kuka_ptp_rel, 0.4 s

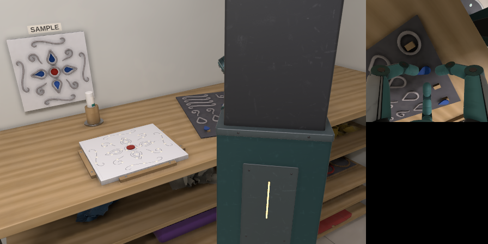R joints -35 -10 125 -37 -96 -123, 327 90 28, 0 0 -100, -83 55 0, 38, tips 0 -27 137, 24 14 137, -24 14 137. Torso joints 705. Base. Camera -808 30 538, 89 22 -41, 22 -97 -4

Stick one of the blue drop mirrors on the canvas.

PTP_REL {A1 0.35, A2 -0.31, A3 -2.91, A4 0.48, A5 2.63, A6 1.02}
GRIP(29.9)
SET_thumb({thumb_x 0.0, thumb_y 2.8, thumb_z -1.8})
SET_index({index_x -4.3, index_y -2.3, index_z -2.0})
SET_middle({middle_x 4.6, middle_y -2.4, middle_z -2.1})
